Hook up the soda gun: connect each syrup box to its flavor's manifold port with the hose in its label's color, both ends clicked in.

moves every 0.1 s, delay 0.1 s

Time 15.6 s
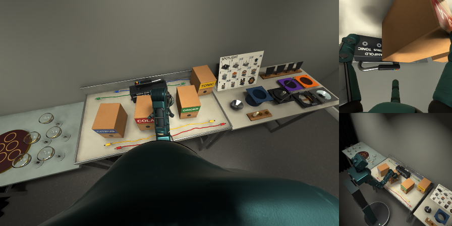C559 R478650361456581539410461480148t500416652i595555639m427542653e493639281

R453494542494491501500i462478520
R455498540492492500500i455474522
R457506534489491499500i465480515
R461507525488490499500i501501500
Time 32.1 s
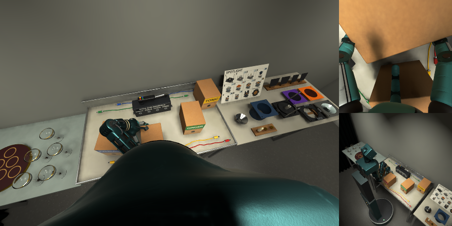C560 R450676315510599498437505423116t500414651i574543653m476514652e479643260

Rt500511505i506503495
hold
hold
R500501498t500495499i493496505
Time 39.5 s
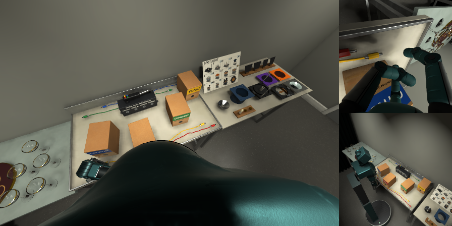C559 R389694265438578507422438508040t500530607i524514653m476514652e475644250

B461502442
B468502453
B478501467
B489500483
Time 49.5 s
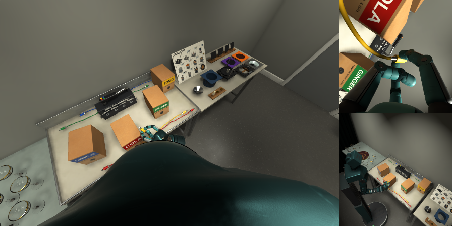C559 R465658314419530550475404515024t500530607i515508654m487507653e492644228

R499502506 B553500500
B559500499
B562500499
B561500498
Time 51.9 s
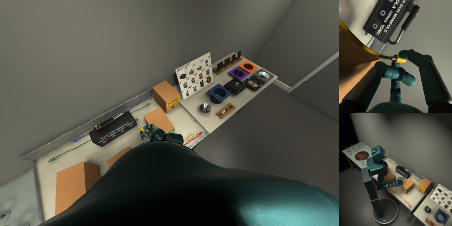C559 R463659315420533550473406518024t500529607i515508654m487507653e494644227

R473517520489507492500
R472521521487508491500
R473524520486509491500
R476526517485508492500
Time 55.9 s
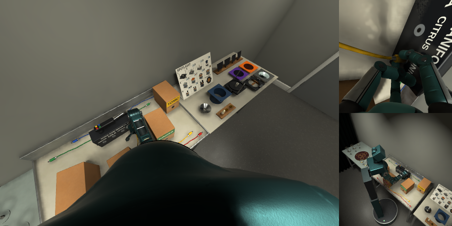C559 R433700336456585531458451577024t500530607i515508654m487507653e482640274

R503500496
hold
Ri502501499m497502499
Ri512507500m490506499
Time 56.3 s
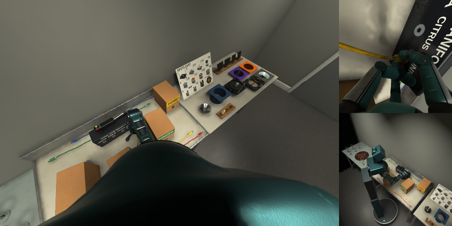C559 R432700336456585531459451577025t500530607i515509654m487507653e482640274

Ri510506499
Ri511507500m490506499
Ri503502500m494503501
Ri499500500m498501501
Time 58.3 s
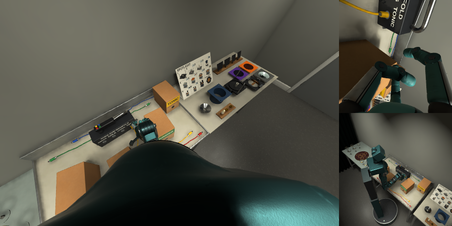C559 R456666330462559572492421561040t500530607i524514652m476514653e497646246

R554490497504516499500
R555495500503515499500
R555499501502515498500
R554501502501515498500
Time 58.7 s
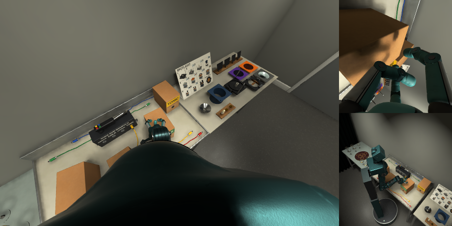C559 R480662329480554582505417556040t500530607i524514652m476514653e499646234

R554505503500515498500
R554509503498515497500
R553514501496515497500
R551518500493515497500
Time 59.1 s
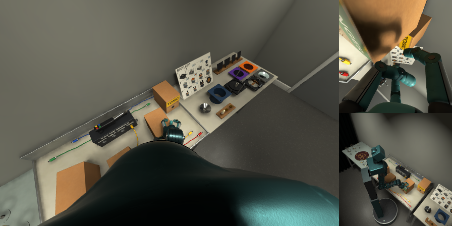C559 R505664330500556583514418555040t500530607i524514652m476514653e495646233

R546524498491516497500
R542529497489516498500
R536534496489516499500
R532538497490516499500
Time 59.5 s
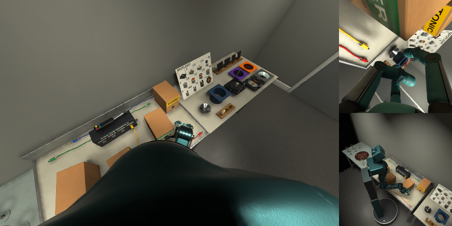C559 R525676328520566572526425561040t500530607i524514652m476514653e495646239

R526538498494515498500
R520535498497513497500
R514527499499510498500
R508517500500507499500
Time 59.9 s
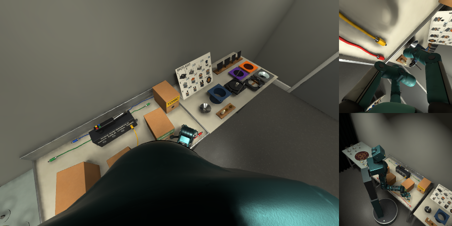C559 R537693327537571560538430560040t500530607i524514652m476514653e496646242

R504508500
hold
hold
hold
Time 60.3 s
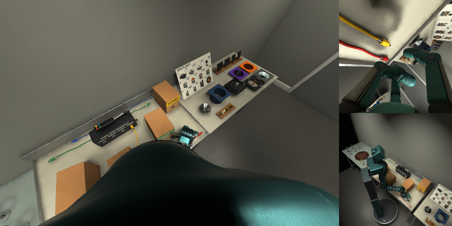C559 R538695327539571559539429559040t500529607i524514652m476514653e496646243

R499505500500501500500
R499512500500502500500
R499520500500504499500
R499525500499505499500
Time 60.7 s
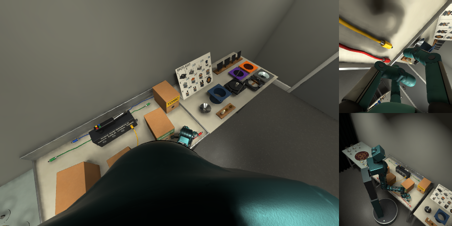C559 R538699327540571558540429558040t500530607i524514652m476514653e496646243

R500526500
R500523500500501500500
R500518500
R499513500
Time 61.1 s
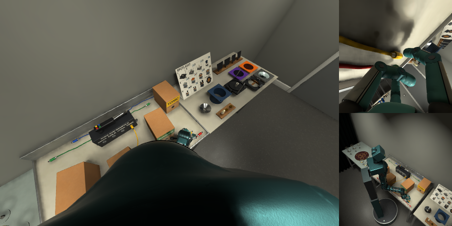C559 R538710327543571556542429557040t500529607i524514652m476514653e497646243

R499507500
hold
R500500500
hold
Ri492495500m509495500
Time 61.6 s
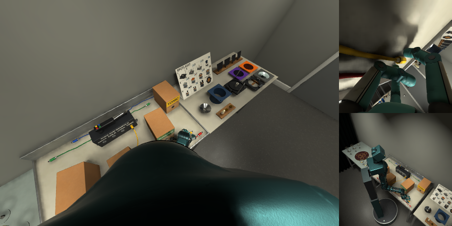C559 R538712327543571556542429557040t500530607i524514652m476514653e497646244

Ri486492498m515492497
Ri486492497m515491496
Ri485491495m517490494
Ri484491493m517490492
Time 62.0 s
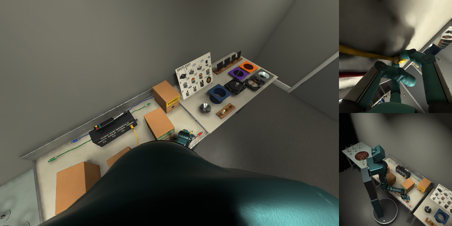C559 R538712327543570556542429556027t500530607i516509652m485509652e497646244

Ri483490492m518490490
Rm517490490
hold
hold
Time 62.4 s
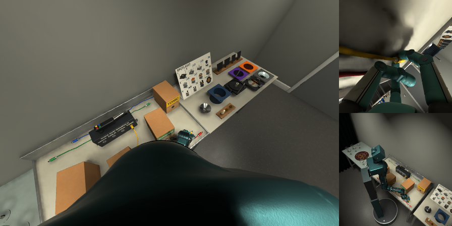C559 R538711327543570557542429556025t500530607i514508653m487508652e497646244

hold
R500496499500501500500
R500489499501501499500
R502479502504498496500
R504472503505494495500
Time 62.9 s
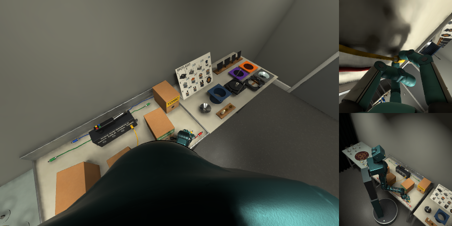C559 R538708327545569557541427555025t500530607i514508653m487508652e496646243

R507474504505488495500
R508480505505484496500
R509484507504482497500
R508486509502482498500
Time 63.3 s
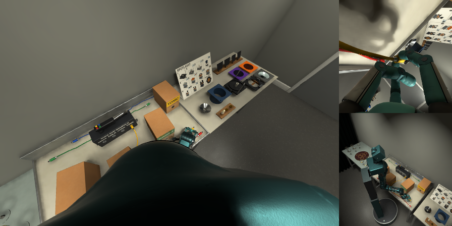C559 R541698329536561570526421556025t500530607i514508653m487508652e495646240

R506489511501482499500
R504490512500481500500
R502491514499481500500
R500493516498481500500
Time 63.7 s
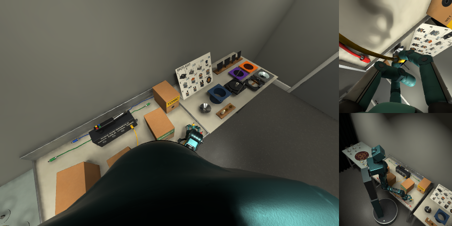C559 R542693334516560578508420560024t500530607i514508653m487508652e497646244

R499494518497481501500
R498494520497481501500
R496495521497482500500
R494496521497482500500
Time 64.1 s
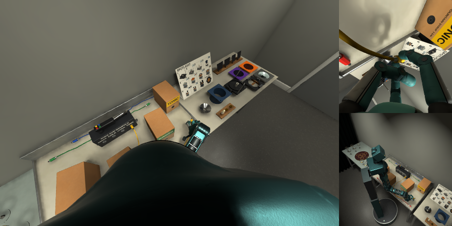C559 R541690342493563577491422562025t500530607i514508653m487508652e504646254

R491497522497481500500
R488498523497481500500
R486499525497481499500
R484500527498481499500
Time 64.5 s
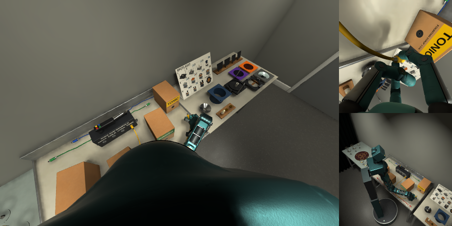C559 R536689352472566569474425561024t500529607i514508653m487508652e511643266

R481501529498482499500
R479501530498482499500
R478502529498483499500
R479502526498486499500
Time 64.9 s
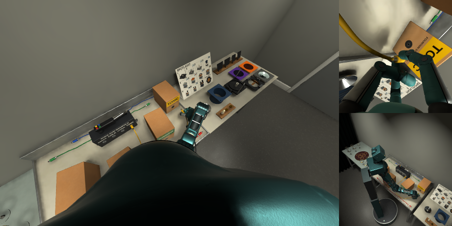C559 R526690366453569555455428552025t500530607i514508653m487508652e516635284

R484501519499490499500
R490501512500494499500
R495500505
hold
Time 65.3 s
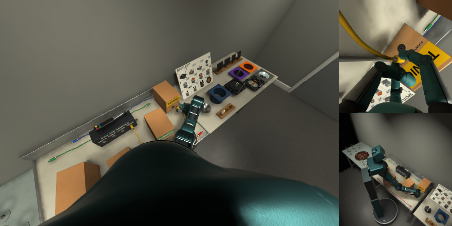C559 R521691372448570549449429548024t500529607i514508653m487508652e516631291

R500500500500500500500
hold
hold
R500499500
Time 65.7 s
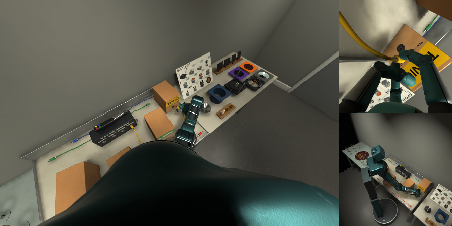C559 R521691372448570549448429548025t500530607i514508653m487508652e516630292

R501499497 B502500500
R502500493 B506500500
R502500491 B509500500
R501501491 B511500500
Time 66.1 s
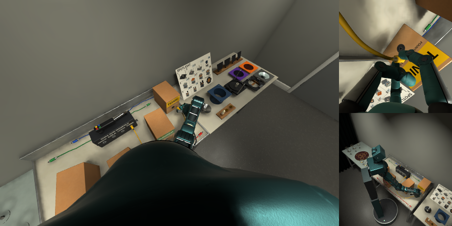C559 R521690370448570549449429548025t500530607i514508653m487508652e516631290

R501501491 B511500500
R502501492 B509500500
R502500494 B506500500
R501499496
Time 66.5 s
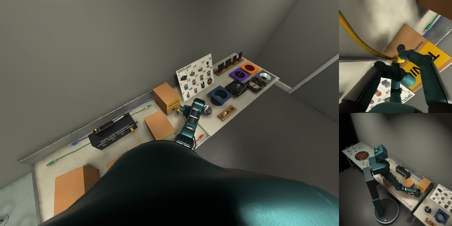C559 R522691366448570549448429548024t500530607i514508653m487508652e516634285

hold
R500499499
hold
hold
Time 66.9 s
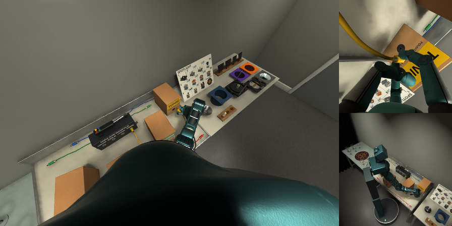C559 R522690366448570549448429548025t500530607i514508653m487508652e515634286

hold
hold
hold
hold
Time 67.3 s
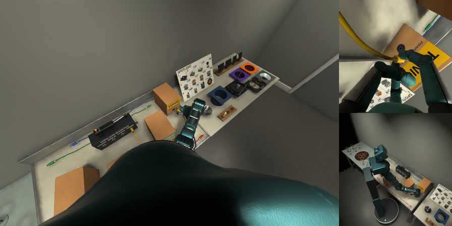C559 R522691366448570549448429548024t500529607i514508653m487508652e516634286

hold
R498505501
R496511501499500499500
R494518502498500498500
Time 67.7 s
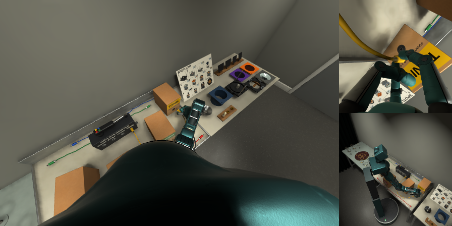C559 R521692366448570549448429548025t500530607i514508653m487508652e515634286

R493522503497500498500
R492518505
R492511507
R492505508
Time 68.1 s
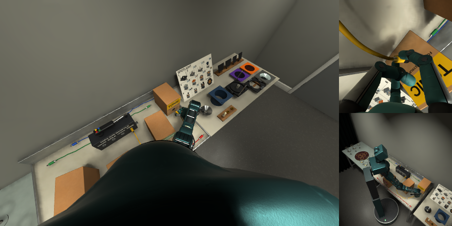C559 R518700368450573547447431550024t500529607i514508653m487508652e515632289

R493500508
R495499507
R495500506
R495500506
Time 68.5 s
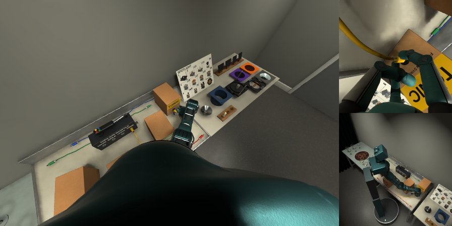C559 R516701371450573547447431550025t500530607i514508653m487508652e514630292

R495500506
R496499505
hold
hold
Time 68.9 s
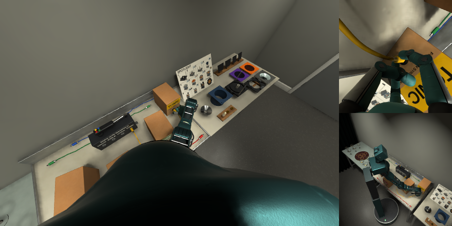C559 R514701373450573547447432550024t500530607i514508653m487508652e513629294

hold
R493500508
R490500513
R490499512
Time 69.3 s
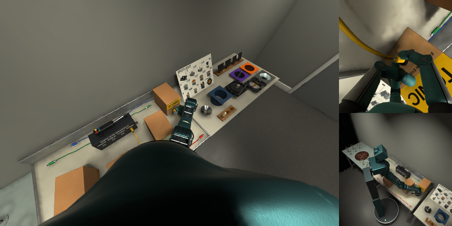C559 R514701374450573546447432551024t500530607i514508653m487507652e513629296

hold
hold
hold
hold
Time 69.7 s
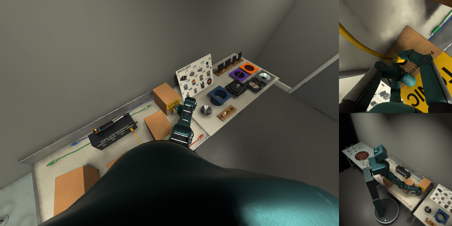C559 R513701375450573547447432551024t500530607i515508653m488507651e513627297

R496499503
R499499499
R501499497
R502500495
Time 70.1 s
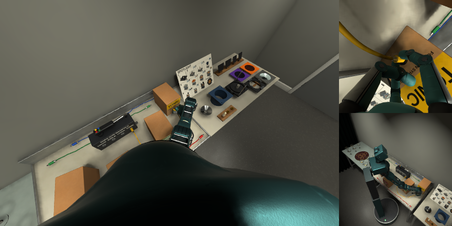C559 R514701374450573547447432550024t500529607i515508653m487507652e513628295

R502500494
R502499495
hold
R502500496
hold
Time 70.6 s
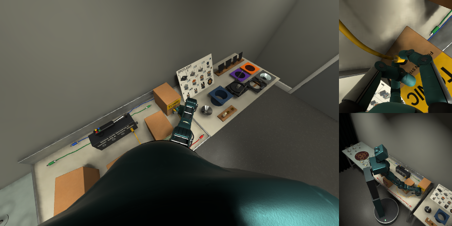C559 R514701373450573547447431550025t500530607i515508654m487508652e514629294

hold
Ri502501499m498501499
R502500495i510506499m490505499
Ri510506498
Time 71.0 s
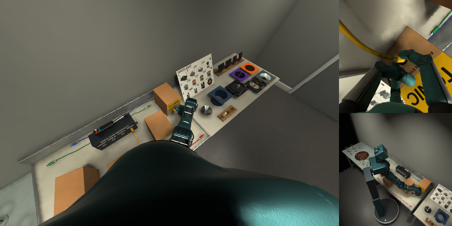C559 R514701373450573547447431550025t500529607i515509654m487508652e514629294

R501499498i511506499m491505498
Ri504503500m493504500
Ri500500501m497502501
Rm500500502
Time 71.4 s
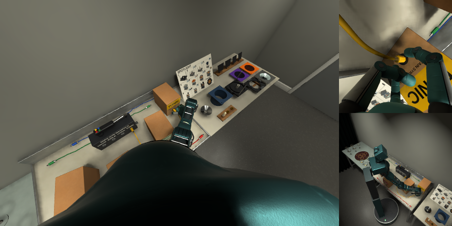C559 R514701373450573547447431550041t500530607i526515652m476514650e513629294

hold
hold
hold
hold
